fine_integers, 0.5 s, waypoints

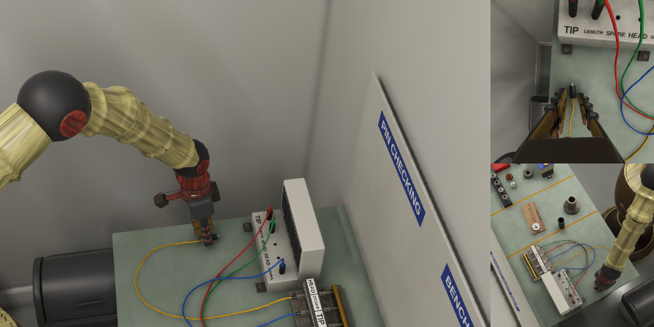R 599 269 29, 11 0 -99, -1 -100 0, 24. Camera 355 -683 1400, 22 62 -75, 95 -31 3
59869,26907,2865,-31370,156,-1663,2441

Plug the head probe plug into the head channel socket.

59881,26845,2151,-31376,103,-1688,2443
